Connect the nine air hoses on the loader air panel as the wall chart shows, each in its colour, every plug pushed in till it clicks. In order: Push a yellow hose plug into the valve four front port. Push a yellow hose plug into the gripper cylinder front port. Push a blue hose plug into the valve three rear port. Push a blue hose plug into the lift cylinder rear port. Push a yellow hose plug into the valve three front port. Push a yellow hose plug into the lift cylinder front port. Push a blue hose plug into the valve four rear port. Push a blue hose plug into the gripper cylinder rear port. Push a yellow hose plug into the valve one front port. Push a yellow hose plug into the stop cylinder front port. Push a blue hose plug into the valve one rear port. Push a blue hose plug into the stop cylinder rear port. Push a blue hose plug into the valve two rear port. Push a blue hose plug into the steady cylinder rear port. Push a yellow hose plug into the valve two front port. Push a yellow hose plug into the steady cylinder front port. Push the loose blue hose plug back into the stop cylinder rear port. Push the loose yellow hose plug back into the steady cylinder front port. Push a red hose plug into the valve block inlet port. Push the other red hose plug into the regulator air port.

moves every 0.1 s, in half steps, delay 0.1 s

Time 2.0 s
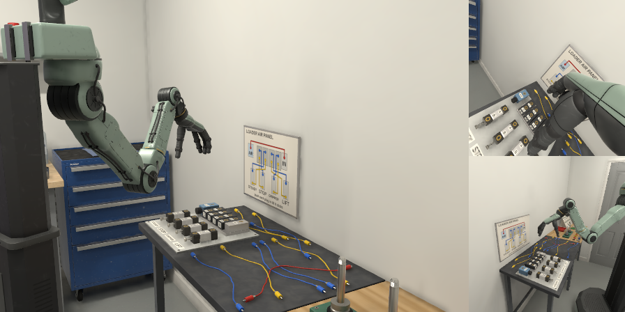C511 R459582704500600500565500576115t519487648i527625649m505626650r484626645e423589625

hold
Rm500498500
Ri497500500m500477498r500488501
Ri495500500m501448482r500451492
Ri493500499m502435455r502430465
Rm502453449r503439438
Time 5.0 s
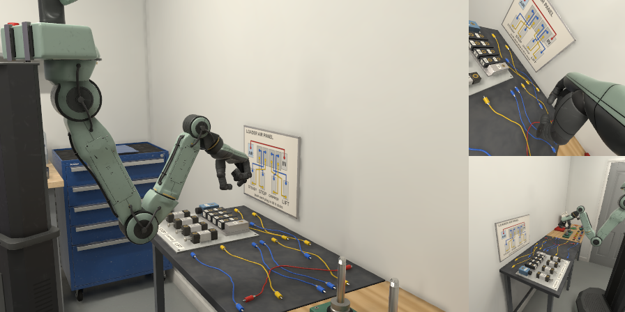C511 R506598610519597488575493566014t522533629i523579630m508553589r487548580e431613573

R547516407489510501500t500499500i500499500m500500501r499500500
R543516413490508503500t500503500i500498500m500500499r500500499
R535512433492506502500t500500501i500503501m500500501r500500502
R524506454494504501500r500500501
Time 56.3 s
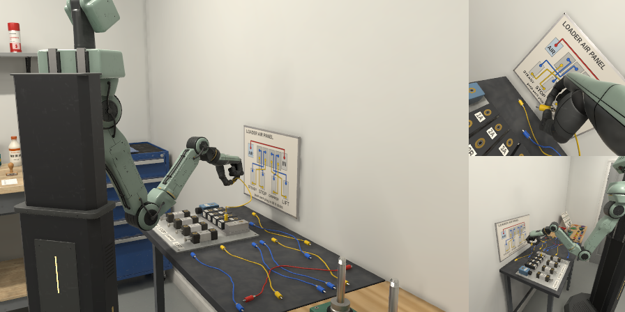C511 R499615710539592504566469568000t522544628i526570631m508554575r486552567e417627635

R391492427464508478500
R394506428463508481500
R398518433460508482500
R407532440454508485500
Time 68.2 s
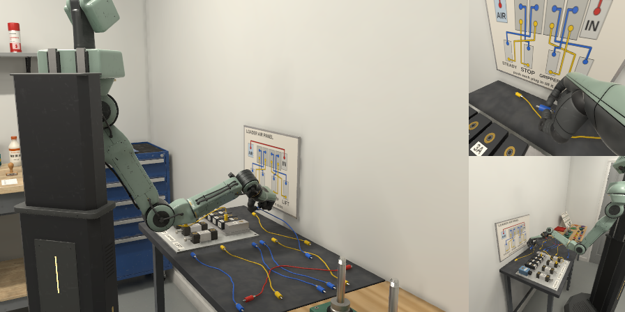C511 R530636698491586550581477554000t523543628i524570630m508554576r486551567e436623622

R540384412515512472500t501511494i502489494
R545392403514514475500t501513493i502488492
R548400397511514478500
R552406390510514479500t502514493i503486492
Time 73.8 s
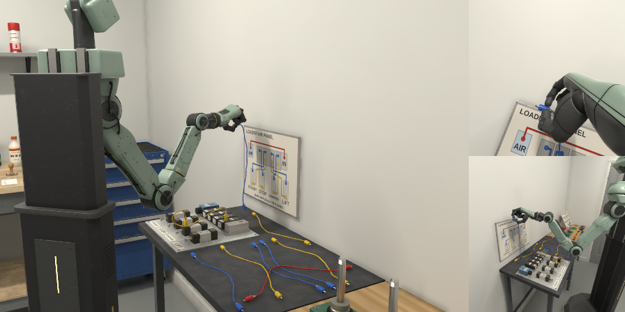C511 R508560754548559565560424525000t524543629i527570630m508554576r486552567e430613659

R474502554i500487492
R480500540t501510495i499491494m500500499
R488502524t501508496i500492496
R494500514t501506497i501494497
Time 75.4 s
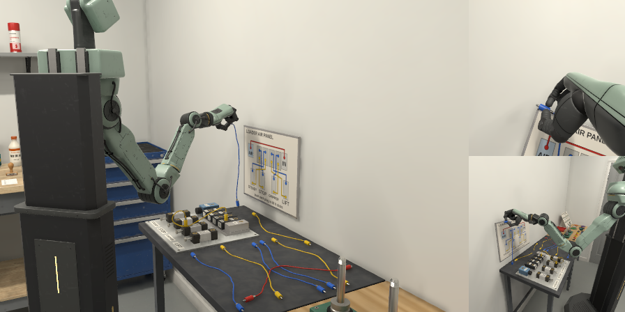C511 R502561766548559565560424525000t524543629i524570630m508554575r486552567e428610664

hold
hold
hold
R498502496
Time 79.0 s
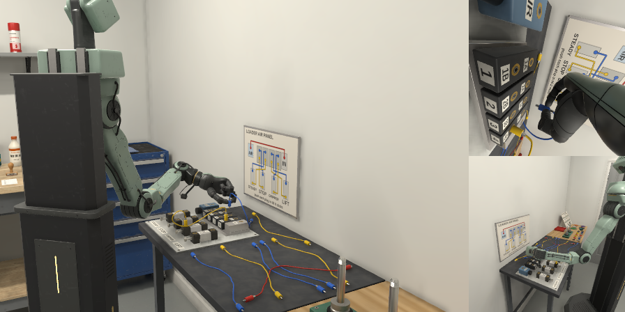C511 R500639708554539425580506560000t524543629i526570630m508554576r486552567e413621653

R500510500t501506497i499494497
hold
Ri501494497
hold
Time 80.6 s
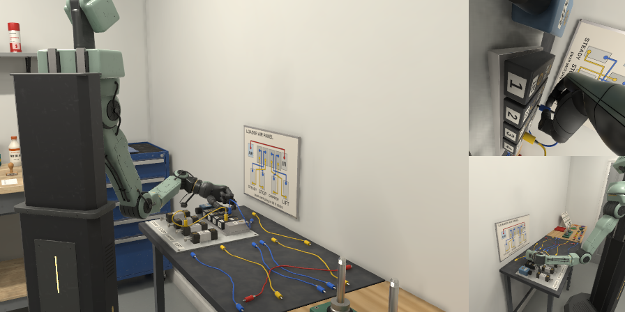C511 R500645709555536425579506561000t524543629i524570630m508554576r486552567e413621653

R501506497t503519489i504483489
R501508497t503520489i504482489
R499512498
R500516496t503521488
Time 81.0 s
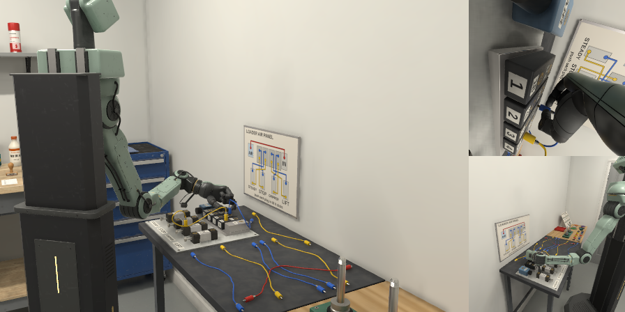C511 R500645709555536425579506561000t524543629i524570630m508554576r486552567e413621653

R500522496
R499528494
R500526496
R500520496t504520488
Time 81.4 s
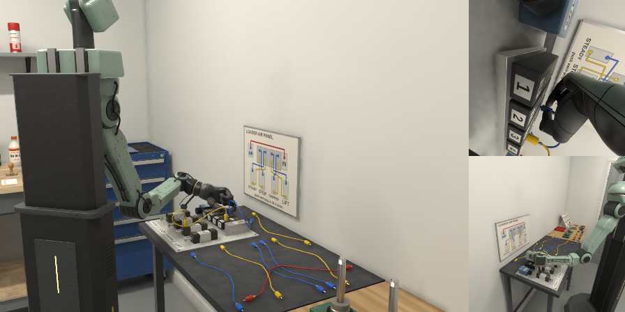C511 R500647708555536425579505561000t521543629i524570630m508554576r486552567e413621653

R500508496
R498496496
hold
R498496496
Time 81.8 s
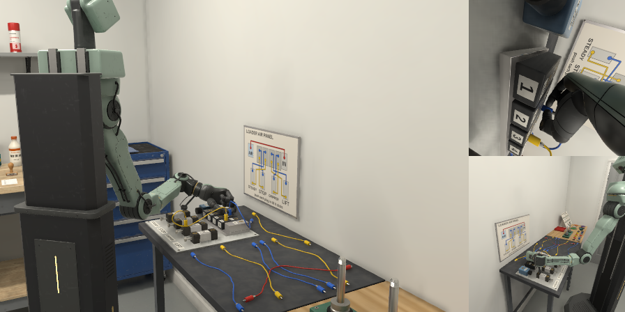C511 R500648708555536425579506561000t521543629i524570631m508554576r486552567e413622652

hold
hold
R499498498
hold
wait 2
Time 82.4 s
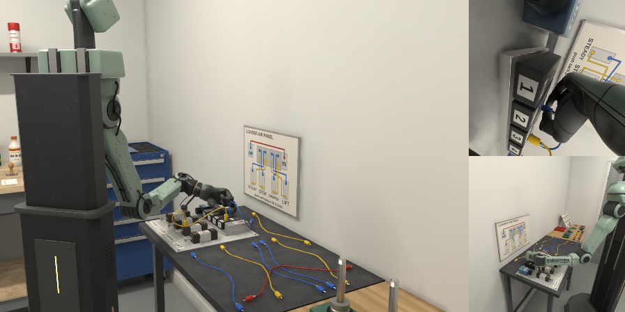C511 R500648708555536425579506561000t522544629i524570631m508554576r486552567e413621652

Rt502512494i503488494
Rt500502499i500498499
Rt500499500i500501500
hold
Rt500498500i500501500
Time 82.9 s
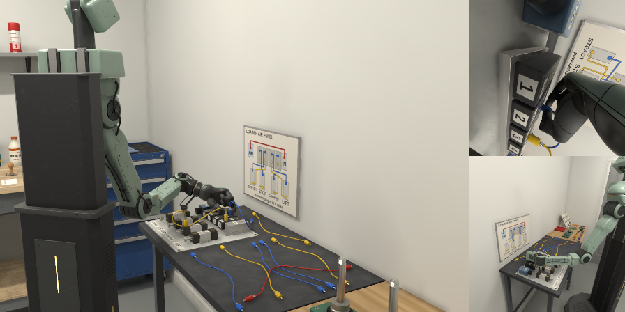C511 R500648708555536425579506561001t522543629i524572631m508554576r486552567e413622652

R500500500t500498500i500501500
Rt500495500i499504500
Rt500492500i498508499m500499505r500498505
Ri499506499m500500507r500496508
Rt501496500i500503500m500500507r500497509
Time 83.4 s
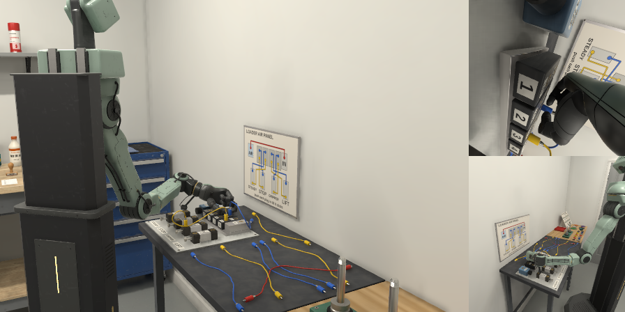C511 R500648708555536425579506561012t521535629i523579630m508554580r486550571e413621652

Rm500500507r500499507
Rm500499506r500500505
Rm500499505
hold
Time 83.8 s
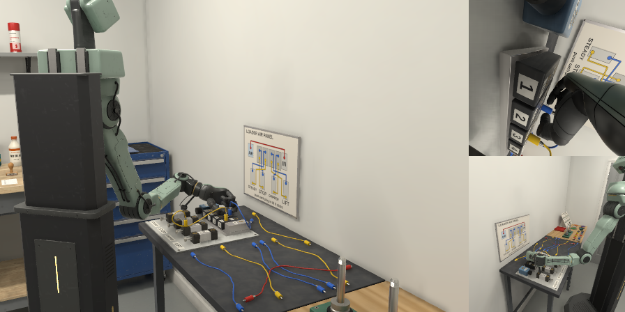C511 R500648708555536425579506561013t522534629i523579631m508553589r486549579e413622652

hold
R498496501
R494490505
R490484512
R489474514
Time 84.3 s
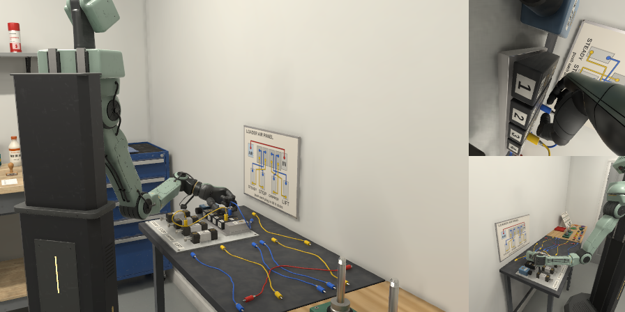C511 R499646709555536425579506561013t522534629i523579631m508553589r486549579e412621653

R489458514
R495442512508502498500
R505428506526504498500
R521422501549506500500
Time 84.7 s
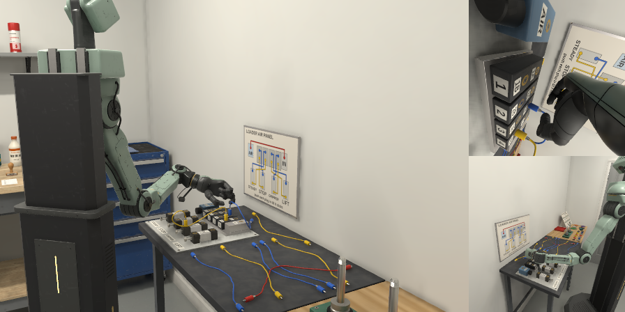C511 R498636712555540426580502561013t522534629i523579631m508553589r486549579e413620655

R535418498575510498500
R545426495591512498500
R547444496595514501500
R547470496589516506500
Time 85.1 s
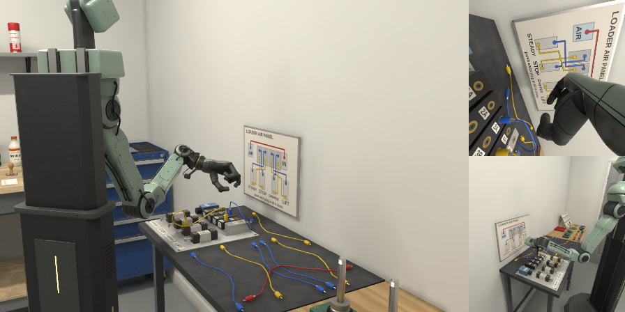C511 R505620713550576458584469545013t522534629i523579631m508553589r486549579e417621650

R544508498579518514500
R540544500571518520500
R536568500565520525500
R535582498560524530500
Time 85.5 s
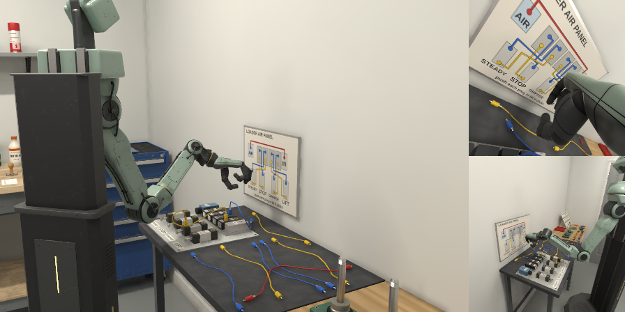C511 R514625715536593504593464510013t522534629i523579631m508553589r486549579e421623643

R533584499558526534500
R529584499553526534500
R522582500541524528500
R515578499528518519500
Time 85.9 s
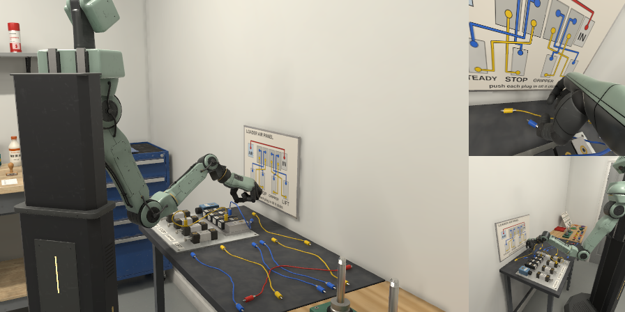C511 R521644716517591539598490481013t522534629i523579631m508553589r486549579e423624638

R506570499514510511500
R502556499505504504500
R498538501
R498524501
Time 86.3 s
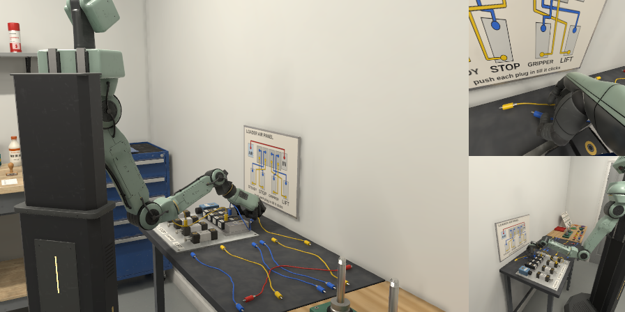C511 R522657717513587547596500473013t522534629i523579631m508553589r486549579e423625636

hold
hold
hold
R503508505500498500500
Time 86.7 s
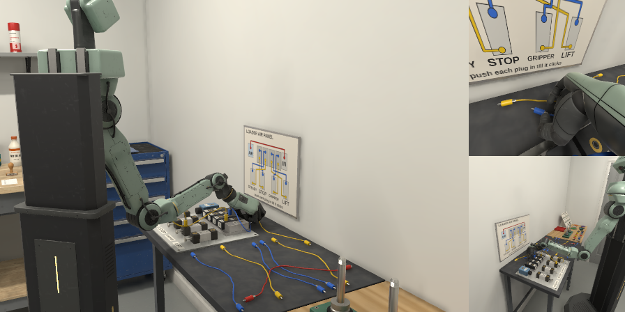C511 R522659717513588547596500473013t522534629i523579631m508553589r486549579e423625636

R505514513500496500500
R505520515
R505522513500498500500t500502500i500498500
R502518508i500498499
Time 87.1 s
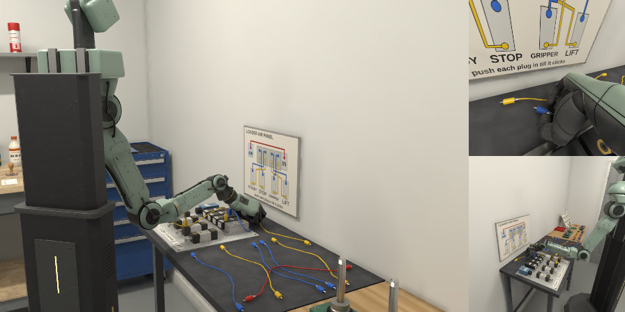C511 R523663719512588547597500475013t522534629i523579631m508553589r486549579e424624637

R501514502t500506498i501494498m500500498r500500498
Rt500502500i500498500m500500501r500500501
Rt500502499i500497499m500500499r500500499
Rt500505498i501494498m500500496r500500497
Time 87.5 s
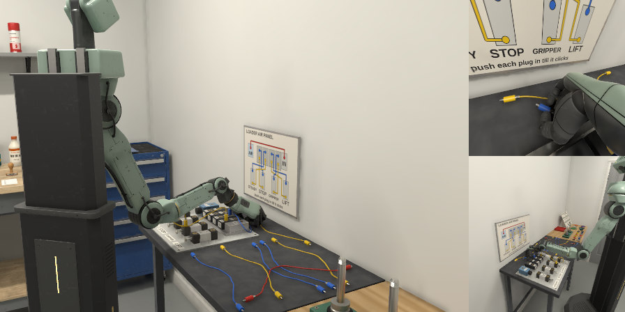C511 R523664720511587547597501476006t523538628i524575630m508553589r486548579e424624637

Rt501510496i502489495m500500496
Rt501512495i502488495m500500496r500500496
R498504501t501511496i502490496m500500496r500500497
R498502501i502490496r500500497
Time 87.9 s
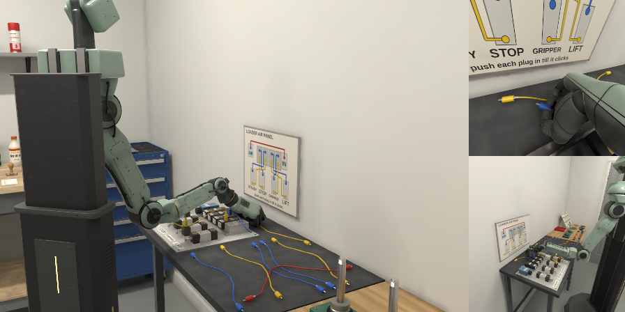C511 R523665720511588547597501476000t522543626i525570628m508553584r486549575e424624637

R498494501t502511496i502489496m500500496r500501497
R498482501t502512495i502488495m500500496r500501497
R498464501r500501497
R500452500t502513494i502487494m500500497r500501497
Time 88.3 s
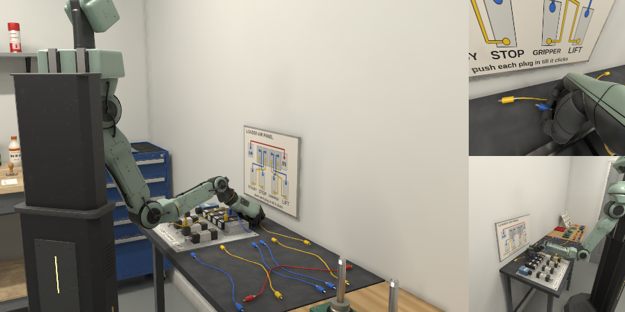C511 R523662720511588547597500476000t522543627i525569630m508553579r486550571e424624638

R500458500
R500472500m500501498r500501498
R500486500
hold
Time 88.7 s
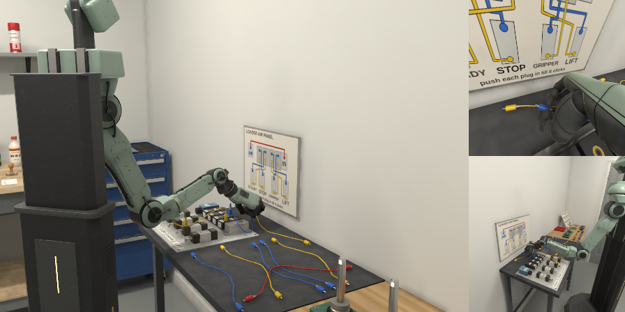C511 R523654720512588547597500476000t522543628i526569630m508553577r486551568e425624638

hold
hold
R499490498499492498500
R497478495496484497500
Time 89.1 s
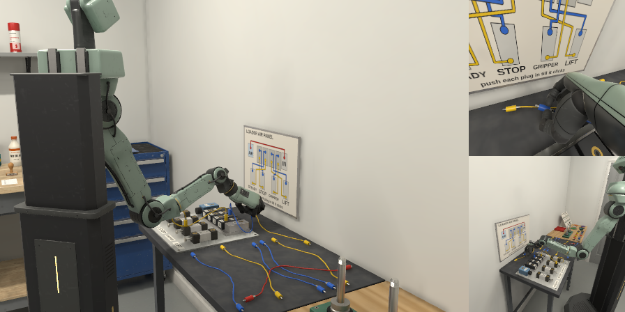C511 R523653720511588547598500478000t522543628i526569630m508554576r486551568e425624638

R493464490493476495500
R490452485489466492500
R488442481487456488500
R486436482486450487500
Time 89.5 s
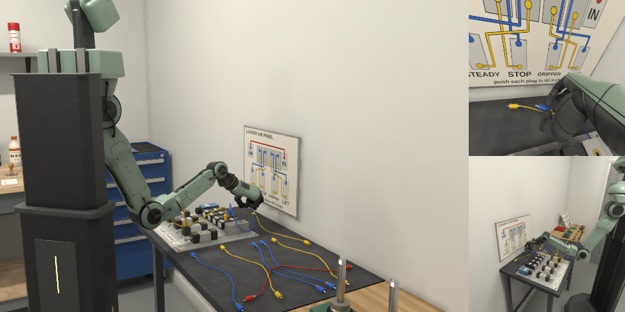C511 R520643716505591542600492504000t522543628i526569630m508554576r486551568e426624635

R486434482486448482500
R489432483486448478500
R487434484486448473500
R486434482485446471500
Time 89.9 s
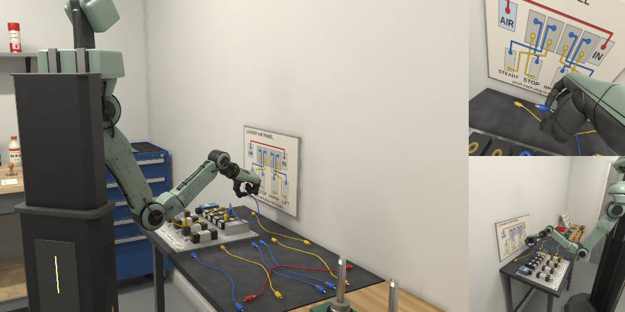C511 R517628712507594534587478543000t522543628i526569630m508554576r486551568e428624633

R486438480486446469500
R482442478486446464500
R474456471485446463500
R468470463485446463500
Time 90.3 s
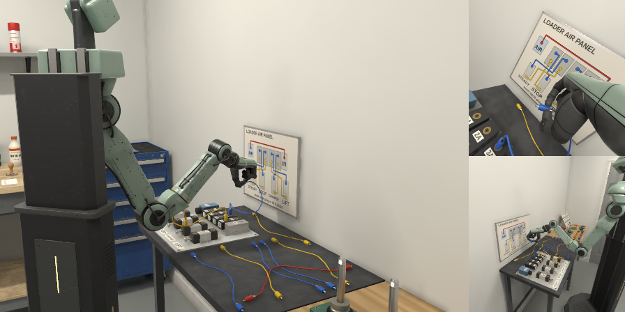C511 R514616707520594528554466577000t522543628i526569630m508554576r486551568e430624630

R462484456485448463500
R457496450487450462500
R456500448489450461500
R456500448490452458500
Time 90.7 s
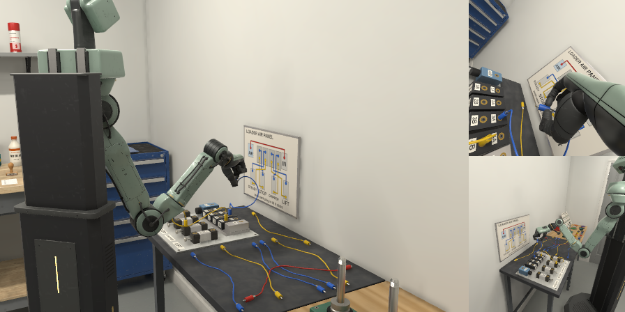C511 R505613696538587530508464593000t522543628i526569630m508554576r486551568e425627623

R455502447492454457500
R455504447492456457500
R457510450494458458500
R460518453495458460500
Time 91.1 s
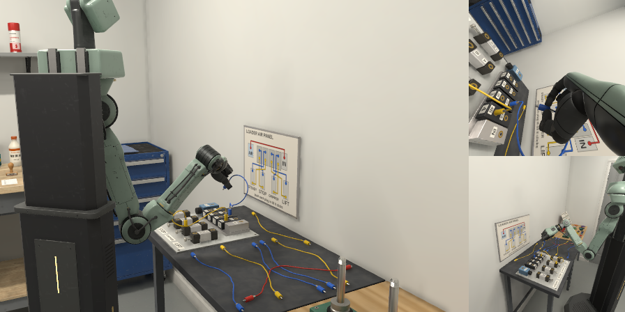C511 R496613685555572542465474590000t522543628i526569630m508554576r486551568e415630615

R465528457499460462500
R468536463502460465500
R469542462506462468500
R472544463510468470500
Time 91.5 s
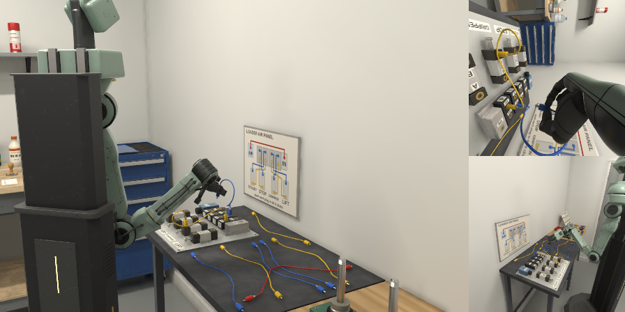C511 R488619677558554561434487574000t522543628i526569630m508554576r486551568e405632611

R476548470511474474500
R478552475512480480500
R485556483510488488500
R493560490505494493500
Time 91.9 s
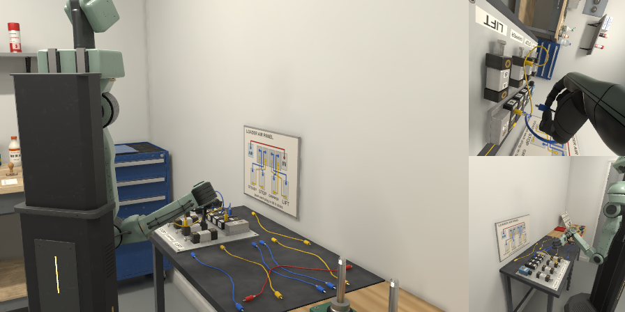C511 R483629672555538574422493562000t522543628i526569630m508554576r486551568e396632610

R498558496
R499552498
R497538499498500501500
R500524500
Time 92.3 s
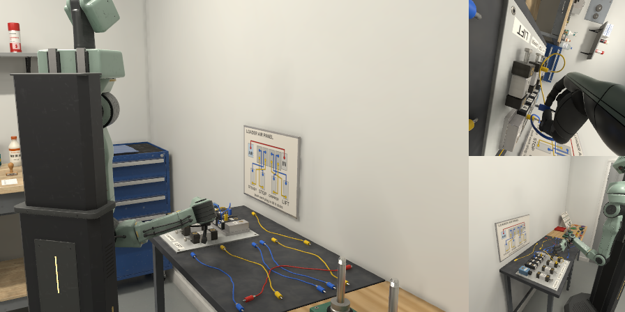C511 R483640671555537575421493561000t522543628i526569630m508554576r486551568e393632610

R500512500
hold
hold
hold
R500506500
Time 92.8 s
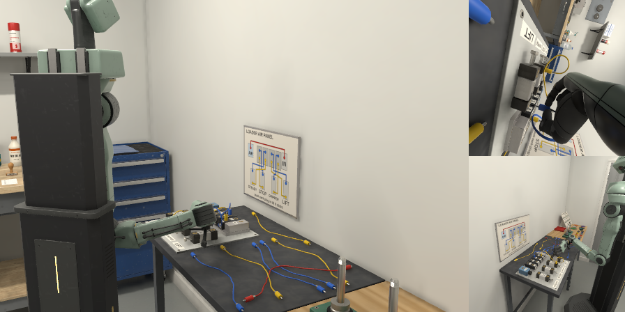C511 R483642671555537575421494561000t522543628i526569630m508554576r486551568e393632610

R502512499
R501516502
R501518502
R500516500
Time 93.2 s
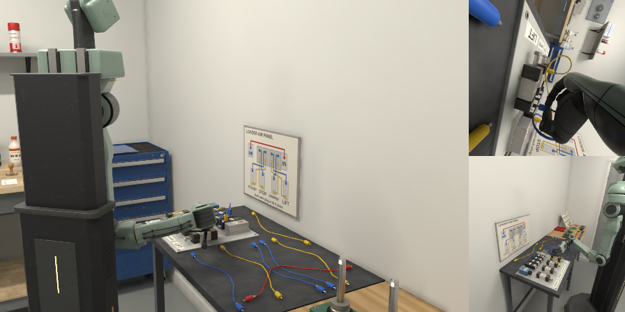C511 R483645671555537575421494561000t522543628i526569630m508554576r486551568e393632610

R499512498
hold
hold
hold
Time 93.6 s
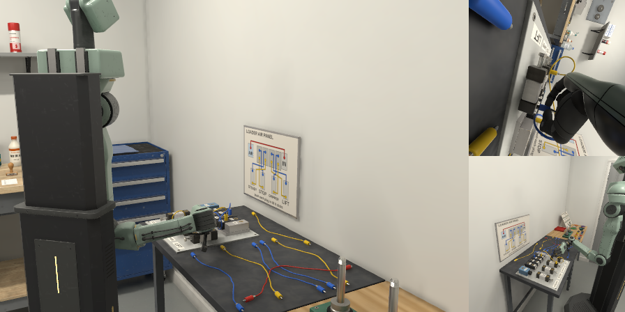C511 R483646671555537575421494561000t521543628i526569630m508554576r486551568e392632610

R502512499t504515492i501485491r500501500
R502518499t505518491i502483489
R504524498t504519490i501481489
R506526499
